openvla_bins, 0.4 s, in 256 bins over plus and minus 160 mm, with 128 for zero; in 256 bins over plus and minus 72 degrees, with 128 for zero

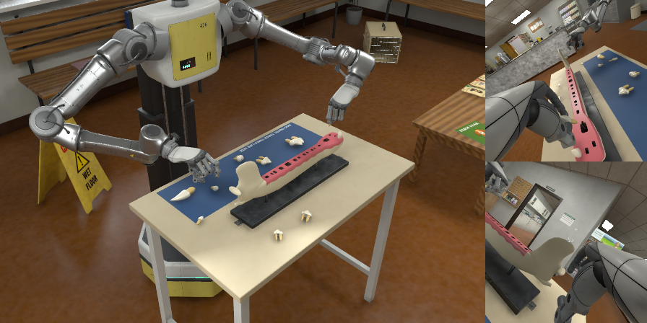R -103 56 1513, 52 81 26, 72 -26 -65, 30, tips 14 19 122, 16 83 123, 7 47 80, -11 43 71. L 333 -144 1723, -9 82 56, 58 -41 70, 1, tips 18 -39 122, 19 -64 123, 7 -48 68, -11 -47 60. Base. Camera 1064, -1 -82 -57

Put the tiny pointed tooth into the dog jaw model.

96 200 153 149 98 162 73 128 128 128 128 128 128 128 128 128 128 128 128 142 135 150 107 158 110 1 128 128 128 128 128 128 128 128 128 128 128 128 128 128 128
